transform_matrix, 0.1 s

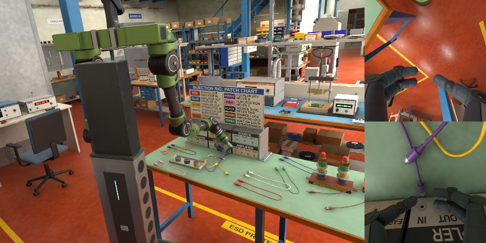R 513 -429 36, 26 -9 -96, 32 95 0, 26, tips 0 -22 130, 12 21 131, -12 21 131. L 372 319 110, 25 12 -96, -43 90 1, 26, tips 0 22 129, 12 -21 131, -12 -21 131. Base. Camera -1085 -720 838, 89 33 -33, 32 -94 -9
right matrix: -0.909 0.325 0.263 0.513 0.312 0.946 -0.091 -0.429 -0.278 0.000 -0.961 0.036; gripper: 0.026; thumb: 0.000 -0.022 0.130; index: 0.012 0.021 0.131; middle: -0.012 0.021 0.131
left matrix: -0.871 -0.426 0.246 0.372 -0.408 0.905 0.122 0.319 -0.275 0.005 -0.962 0.110; gripper: 0.026; thumb: 0.000 0.022 0.129; index: 0.012 -0.021 0.131; middle: -0.012 -0.021 0.131
base: 0.000 0.000 0.000

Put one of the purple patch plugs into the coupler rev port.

right matrix: -0.910 0.321 0.263 0.513 0.308 0.947 -0.089 -0.430 -0.277 0.000 -0.961 0.033; gripper: 0.027; thumb: 0.000 -0.023 0.130; index: 0.012 0.021 0.130; middle: -0.012 0.021 0.130
left matrix: -0.871 -0.426 0.246 0.372 -0.408 0.905 0.121 0.319 -0.274 0.005 -0.962 0.110
